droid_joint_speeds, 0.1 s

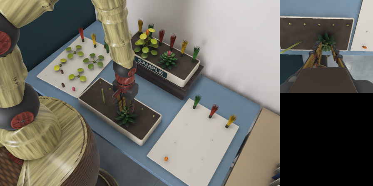R joints 14 10 51 111 -2 8 -16, 380 -86 145, 0 -1 -100, 7 -100 1, 34. Torso joints 381. Base. Camera -54 -436 1053, 48 32 -82, 58 -81 3

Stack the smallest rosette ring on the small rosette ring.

[0.03, 0.09, 0.00, -0.04, 0.28, -0.05, -0.30, 0.79, 0.000, 0.000, 0.000, 0.00]
